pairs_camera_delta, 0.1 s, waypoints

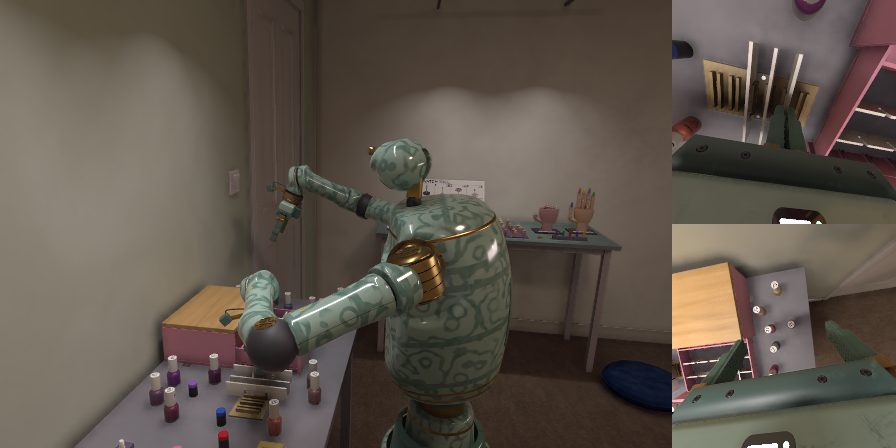R -199 31 1539, -40 89 24, 10 -22 97, 110. L -183 357 1110, -1 97 23, 17 -22 96, 3. Base. Camera 661, 1 -97 -23

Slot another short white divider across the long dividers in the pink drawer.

R: rotation rx=-0.5 ry=+0.3 rz=+0.4 | L: position x=+1 y=-35 z=-6 rotation rx=+0.6 ry=+0.0 rz=-0.1 grip=-3 | base forward=+0 left=+0 turn_left=+0.0
